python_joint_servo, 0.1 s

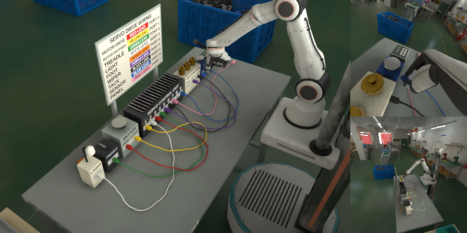R joints 3 23 115 -73 51 127, 624 -164 75, 28 -1 -96, -5 -100 0, 1, tips 21 50 176, 25 81 178, 9 64 90, -14 61 80, -31 59 72. Torso joints 516. Base. Camera -27 1218 1095, 40 -62 -67, -85 -53 -1
arm.servo_j([0.057, 0.398, 2.003, -1.276, 0.891, 2.216])
arm.gripper.move(0.001)
arm.move_thumb(0.021, 0.050, 0.176)
arm.move_index(0.025, 0.081, 0.178)
arm.move_middle(0.009, 0.064, 0.090)
arm.move_ring(-0.014, 0.061, 0.080)
arm.move_little(-0.031, 0.059, 0.072)
torso.move(0.516)
base.move(0.000, 0.000, 0.000)

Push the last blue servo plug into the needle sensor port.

arm.servo_j([0.050, 0.403, 2.002, -1.289, 0.893, 2.269])
arm.gripper.move(0.000)
arm.move_thumb(0.025, 0.075, 0.167)
arm.move_index(0.028, 0.054, 0.167)
arm.move_middle(0.009, 0.064, 0.089)
arm.move_ring(-0.014, 0.061, 0.079)
arm.move_little(-0.030, 0.059, 0.072)
